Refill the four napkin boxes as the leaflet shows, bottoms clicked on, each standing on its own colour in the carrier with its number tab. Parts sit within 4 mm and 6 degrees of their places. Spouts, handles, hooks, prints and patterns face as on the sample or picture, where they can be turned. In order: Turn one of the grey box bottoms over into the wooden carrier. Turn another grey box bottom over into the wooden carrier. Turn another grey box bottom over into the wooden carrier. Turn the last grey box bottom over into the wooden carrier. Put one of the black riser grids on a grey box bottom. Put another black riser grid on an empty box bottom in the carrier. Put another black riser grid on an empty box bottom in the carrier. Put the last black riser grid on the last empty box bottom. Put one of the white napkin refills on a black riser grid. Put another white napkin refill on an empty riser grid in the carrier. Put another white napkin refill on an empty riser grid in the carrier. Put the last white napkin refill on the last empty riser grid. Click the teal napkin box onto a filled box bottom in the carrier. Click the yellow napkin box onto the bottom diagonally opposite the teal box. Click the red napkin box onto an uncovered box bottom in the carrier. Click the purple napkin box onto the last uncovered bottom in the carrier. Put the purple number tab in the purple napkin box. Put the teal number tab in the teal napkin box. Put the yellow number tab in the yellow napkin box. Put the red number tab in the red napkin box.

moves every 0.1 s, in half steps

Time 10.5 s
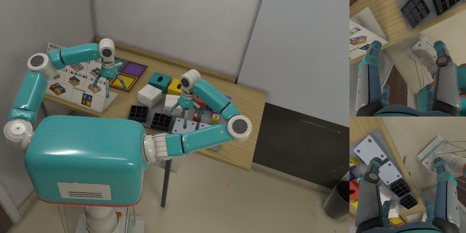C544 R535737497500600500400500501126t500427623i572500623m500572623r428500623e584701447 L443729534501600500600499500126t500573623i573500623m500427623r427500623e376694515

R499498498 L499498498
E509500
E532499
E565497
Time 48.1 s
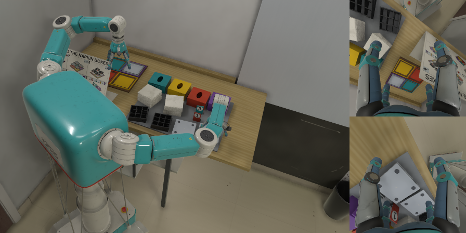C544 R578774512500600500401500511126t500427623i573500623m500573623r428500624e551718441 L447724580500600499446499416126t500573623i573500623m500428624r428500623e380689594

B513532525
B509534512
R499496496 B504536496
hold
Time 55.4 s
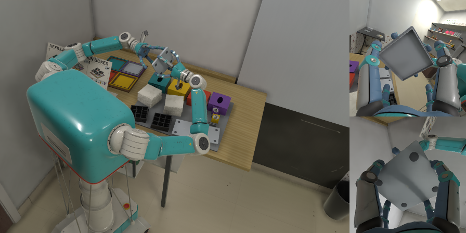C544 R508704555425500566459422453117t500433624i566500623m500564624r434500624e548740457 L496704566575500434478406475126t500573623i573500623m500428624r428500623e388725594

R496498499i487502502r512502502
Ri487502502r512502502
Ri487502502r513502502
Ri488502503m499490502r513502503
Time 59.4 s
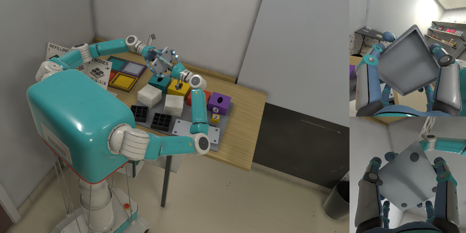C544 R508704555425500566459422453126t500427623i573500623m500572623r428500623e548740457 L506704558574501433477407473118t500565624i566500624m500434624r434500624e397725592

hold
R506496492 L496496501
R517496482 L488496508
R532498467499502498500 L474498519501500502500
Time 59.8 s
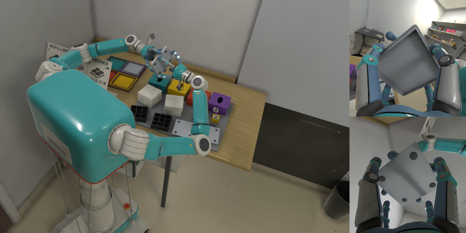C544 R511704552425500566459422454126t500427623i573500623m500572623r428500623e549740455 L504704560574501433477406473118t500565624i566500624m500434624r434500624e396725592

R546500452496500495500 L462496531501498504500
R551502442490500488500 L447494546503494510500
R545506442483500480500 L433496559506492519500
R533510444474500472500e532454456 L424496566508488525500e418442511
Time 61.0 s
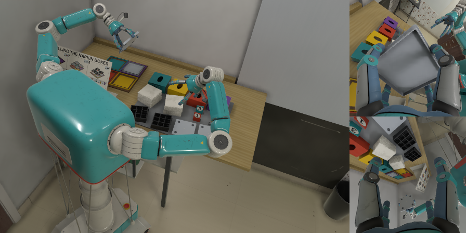C544 R533716517455579541412452495126t500427623i573500623m500572623r428500623e562709433 L457707603572557460542419460118t500565624i566500624m500434624r434500624e358697592

R522516449467498462500 L440552555511484534500
R520516450465498463500 L444566549510484532500
R520516452467500462500 L447576546508486533500
R521516454468500464500 L447580546508486533500e493496498
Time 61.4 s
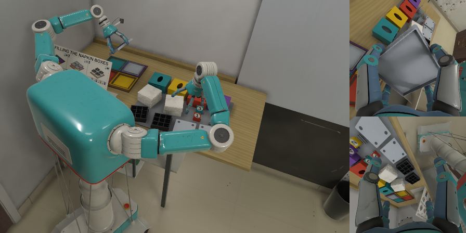C544 R539721506480596518402479504126t500427623i573500623m500572623r428500623e562700432 L444723615559576472566435461118t500565624i566500624m500434624r434500624e354696591

R519516454468500466500e496456499 L449578545510484532500
R515514462474500470500e494452495 L449578545510484532500i489501502m501510502r511501502
R510508472483500478500e496470495 L449580543510486532500i489501502m501510502r511501502
R505504484490500488500e497484499 L449578545510486532500i489501502m501510502r511501502
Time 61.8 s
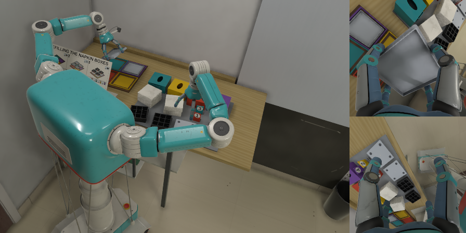C544 R542724498499600501400499506126t500427623i573500623m500572623r428500623e562692432 L432742626540590484583457466118t500565624i566500624m500434624r434500624e353696591

L451578545510484532500i490501502m501510502r511501502
L451580545510484532500i490501502m501510502r511501502
L449580545510486532500i489501502m501510502r511501502
L451578545510486532500i489501502m501510502r511501502
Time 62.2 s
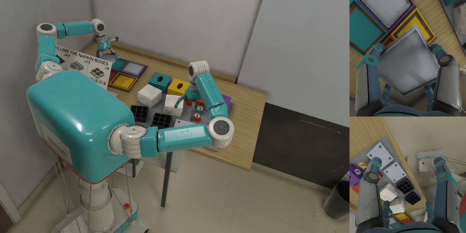C544 R542724498500600500400500506126t500427623i573500623m500572623r428500623e561691431 L421761636518598494595481474118t500565624i566500624m500434624r434500624e356700592

L453574544510486531500i489501502m501510502r511501502
L461560535508488527500i489501502m501510502r511501502
L472542524506492519500i489502502m501510502r511502502
L485522513505496509500i489502502m501510502r511502502
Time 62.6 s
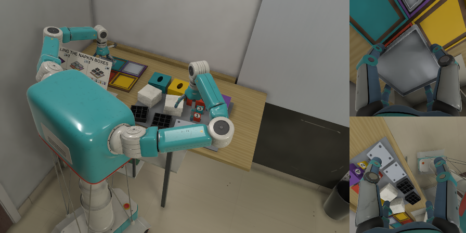C544 R543724498499600500400499506126t500427623i573500623m500572623r428500623e561691432 L413773644501600500598499481118t500565624i566500624m500434624r434500624e362705594

L493506504503498503500i489502502m501510502r511502502
Li489502502m501510502r511502502
Li489502502m501510502r511502502
Li489502502m501510502r511502502
Li489502502m501510502r511502502
Li489502502m501510502r511502502
Li489502502m501510502r511502502e509480501
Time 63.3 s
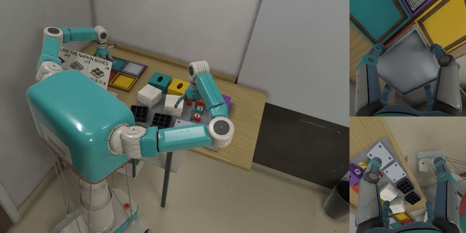C544 R542724498499600500400499506126t500427623i573500623m500572623r428500623e561691432 L413774644500600501598500482118t500565624i566500623m500434624r434500624e362706594

Li489502502m501510502r511502502e513466502
Li489502502m501510502r511502502e518452503
L497494499500500500500i489502502m501510502r511502502e510464499
R499496498 Li489502502m501510502r511502502e513472500
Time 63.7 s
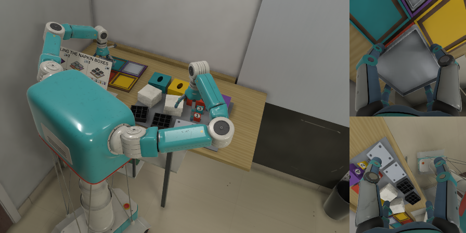C544 R543724498499600500400499506126t500427623i573500623m500572623r428500623e561691432 L413774644500600501598500482118t500565624i566500623m500434624r434500624e364699594

Li489502502m501510502r511502502e515470500
Li489502502m502510502r511502502e516470499
Li489502502m502510502r511502502e518470498
Li489502503m502510502r511502502e518474498
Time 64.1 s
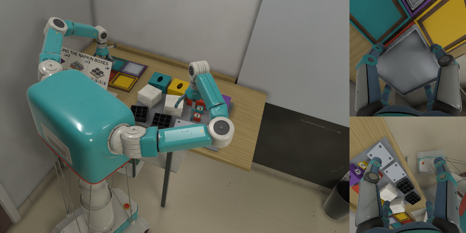C544 R543724498499600500400499506126t500427623i573500623m500572623r428500623e561691432 L413774644500600500598500482118t500565624i566500623m500434624r434500624e368692594

Li489502503m502509502r511502502e521476500
Li489502503m502509502r511502502e523476499
Li488502502m502509502r511502502e524472497
L497496499i488502502m502509502r511502502e526472496
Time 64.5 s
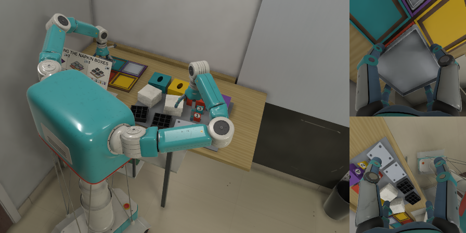C544 R543724498499600500400499506126t500427623i573500623m500572623r428500623e561691431 L413774644500600500598500482118t500565624i566500624m500434624r434500624e373686594

Li488502502m502509502r511502502e527478498
Lt500494501i489502502m502509502r511502502
Li489502502m502509502r511502502
Li489502502m502509502r511502502
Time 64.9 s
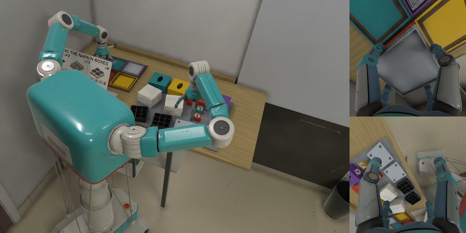C544 R543724498499600500400499506126t500427623i573500623m500572623r428500623e561691431 L413774644500600500598500482117t500565624i566500624m500434624r434500623e376683593

Li489502502m502509502r511502502
Li488502502m502509502r511502502
Li488502502m502509502r511502502
L499506498i489502502m502509502r511502502
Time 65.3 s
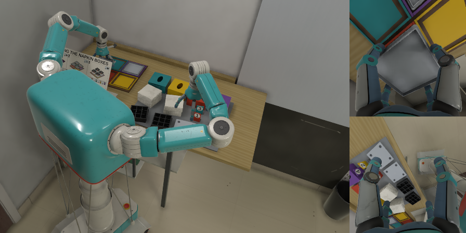C544 R543724498499600500400499506126t500427623i573500623m500572623r428500623e561691431 L413774644500600500598500482117t500565624i566500623m500434624r434500623e376683593

L499520498i489502502m502509502r511502502
L499540498498498501500i489502502m502509502r511502502e502534508
L499556498i488502503m502509502r511502502e497550509
L497562499i488502503m502509502r511502502e495558510
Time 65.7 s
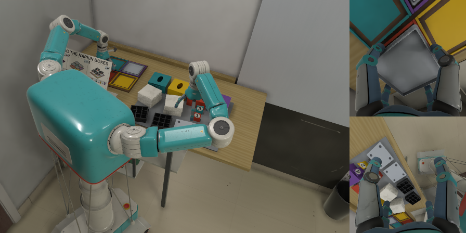C544 R543724498499600500400499506126t500427623i573500623m500572623r428500623e561691431 L413783644500600499598500482117t500565624i566500623m500434624r434500623e376690595

L497556499i488502503m502509502r511502502e498550507
L497540499i488502502m502509502r511502502
L500524500i488502502m502509502r511502502
Li488502502m502509502r511502502
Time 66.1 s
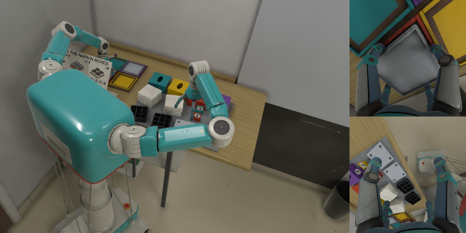C544 R543724498499600500400499506126t500427623i573500623m500572623r428500623e561691431 L412793644500600499598500483117t500565624i566500624m500434624r434500623e377699596

L499500498i489502502m502509501r511502502
Li489502503m502509502r511502503
Li488502502m502509502r511502502
Li488502502m502509502r511502502
